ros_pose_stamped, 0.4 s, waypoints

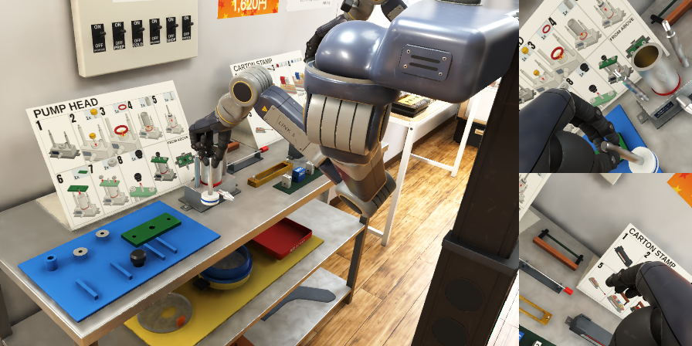R 446 -353 351, 0 0 -100, 100 0 0, 96, tips 15 -12 123, 21 106 124, 4 106 125, -13 107 122, -28 104 102. L 465 71 181, 0 6 -100, -100 10 1, 3, tips 15 -39 124, 24 -57 125, 6 -56 125, -10 -41 58, -21 -41 52. Base. Camera -182 752 643, 53 -71 -46, -78 -63 7
right_pose: {position: {x: 0.4461, y: -0.3532, z: 0.3511}, orientation: {x: -0.707, y: -0.707, z: 0.000, w: 0.002}}
right_gripper: {position: 0.0960}
right_thumb: {thumb_x: 0.0149, thumb_y: -0.0120, thumb_z: 0.1231}
right_index: {index_x: 0.0211, index_y: 0.1056, index_z: 0.1242}
right_middle: {middle_x: 0.0039, middle_y: 0.1063, middle_z: 0.1253}
right_ring: {ring_x: -0.0125, ring_y: 0.1067, ring_z: 0.1216}
right_little: {little_x: -0.0281, little_y: 0.1044, little_z: 0.1022}
left_pose: {position: {x: 0.4652, y: 0.0713, z: 0.1815}, orientation: {x: -0.672, y: 0.740, z: 0.022, w: 0.020}}
left_gripper: {position: 0.0027}
left_thumb: {thumb_x: 0.0152, thumb_y: -0.0385, thumb_z: 0.1244}
left_index: {index_x: 0.0236, index_y: -0.0568, index_z: 0.1254}
left_middle: {middle_x: 0.0060, middle_y: -0.0556, middle_z: 0.1248}
left_ring: {ring_x: -0.0096, ring_y: -0.0409, ring_z: 0.0576}
left_little: {little_x: -0.0214, little_y: -0.0405, little_z: 0.0524}
base: {forward: 0.0000, left: 0.0000, turn_left: 0.000}

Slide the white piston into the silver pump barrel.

right_pose: {position: {x: 0.4459, y: -0.3536, z: 0.3510}, orientation: {x: -0.707, y: -0.707, z: -0.001, w: 0.001}}
left_pose: {position: {x: 0.5076, y: 0.0027, z: 0.2415}, orientation: {x: -0.670, y: 0.738, z: 0.057, w: 0.053}}
left_gripper: {position: 0.0000}
left_thumb: {thumb_x: 0.0163, thumb_y: -0.0507, thumb_z: 0.1202}
left_index: {index_x: 0.0218, index_y: -0.0489, index_z: 0.1228}
left_middle: {middle_x: 0.0058, middle_y: -0.0520, middle_z: 0.1230}
left_ring: {ring_x: -0.0097, ring_y: -0.0411, ring_z: 0.0575}
left_little: {little_x: -0.0211, little_y: -0.0407, little_z: 0.0522}
base: {forward: 0.0003, left: -0.0001, turn_left: 0.000}
